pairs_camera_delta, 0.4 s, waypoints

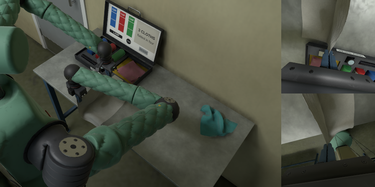R -341 34 1463, -3 65 76, 76 50 -41, 2. L -189 -110 1577, 3 60 80, -77 -50 40, 2. Base. Camera 1317, 3 -61 -79

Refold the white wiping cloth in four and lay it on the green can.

R: position x=+68 y=+94 z=+10 rotation rx=+14.7 ry=-13.9 rz=+11.1 grip=+1 | L: position x=+69 y=+96 z=+11 rotation rx=+14.6 ry=-13.6 rz=+11.1 grip=+2 | base forward=+0 left=+0 turn_left=+0.0
